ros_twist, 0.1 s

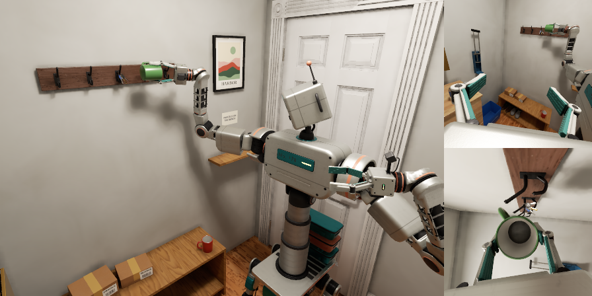R 515 -647 1237, 93 -35 10, 0 -28 -96, 76. L 375 301 949, 49 -87 -9, -87 -49 -8, 144. Camera 1151 666 1350, -60 -71 -35, -76 65 0

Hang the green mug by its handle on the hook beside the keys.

right_twist: {linear: {x: -0.022, y: -0.020, z: 0.035}, angular: {x: 0.00, y: 0.00, z: 0.00}}
right_gripper: {position: 0.066}
left_twist: {linear: {x: 0.000, y: 0.000, z: 0.000}, angular: {x: 0.00, y: 0.00, z: 0.00}}
left_gripper: {position: 0.144}
